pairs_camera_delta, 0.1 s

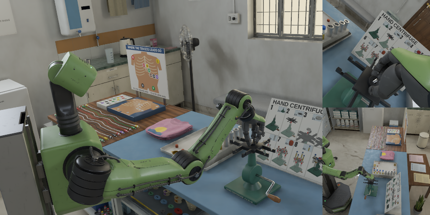R 346 127 1261, 10 94 32, 71 -30 63, 22, tips 15 27 124, 24 65 125, 6 64 125, -10 43 56. Base. Camera 791, -10 -94 -33

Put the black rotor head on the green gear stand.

position x=+0 y=+5 z=+2 rotation rx=-0.1 ry=-0.5 rz=-0.2 grip=-15 thumb thumb_x=+2 thumb_y=+20 thumb_z=-7 index index_x=-2 index_y=-11 index_z=-4 middle middle_x=+0 middle_y=-9 middle_z=-4 ring ring_x=+0 ring_y=+0 ring_z=+0 | base forward=+0 left=+0 turn_left=+0.0
